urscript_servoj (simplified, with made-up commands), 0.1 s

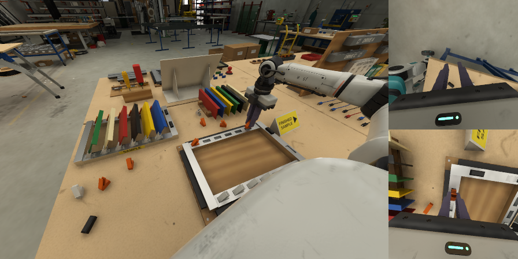R joints 92 87 -92 91 -90 90 107, 386 -550 70, -1 0 -100, -97 23 1, 15. L joints 119 72 -106 113 103 -97 -36, 390 350 168, 0 0 -100, 97 22 0, 29. Torso joints 358. Base. Head -34 43. Camera 138 -47 482, 60 -41 -68, -57 -82 0
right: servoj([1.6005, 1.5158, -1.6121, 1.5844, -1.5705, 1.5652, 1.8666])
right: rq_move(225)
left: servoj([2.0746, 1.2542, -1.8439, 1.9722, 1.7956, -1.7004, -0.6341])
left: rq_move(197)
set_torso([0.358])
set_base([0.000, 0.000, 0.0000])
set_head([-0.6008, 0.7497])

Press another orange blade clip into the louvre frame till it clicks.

right: servoj([1.6015, 1.5175, -1.6117, 1.5850, -1.5704, 1.5667, 1.8644])
right: rq_move(255)
set_head([-0.5990, 0.7501])
